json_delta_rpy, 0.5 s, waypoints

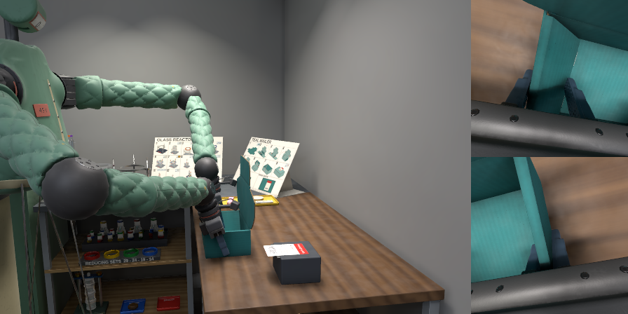R 733 -98 22, 33 5 -94, 15 -99 0, 9. L 710 101 46, 22 3 -97, 16 -99 0, 48. Base. Camera 791 -1261 503, -2 99 -15, 100 1 -2

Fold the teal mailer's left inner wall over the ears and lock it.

{"right": {"position": {"x": 0.6, "y": -0.2, "z": -0.4}, "rotation": {"roll": 0.2, "pitch": -0.5, "yaw": 0.1}, "grip": 0.00}, "left": {"position": {"x": -3.8, "y": 15.1, "z": -8.1}, "rotation": {"roll": 1.2, "pitch": -6.8, "yaw": 0.0}, "grip": 0.18}, "base": {"forward": 0.1, "left": -0.1, "turn_left": 0.0}}
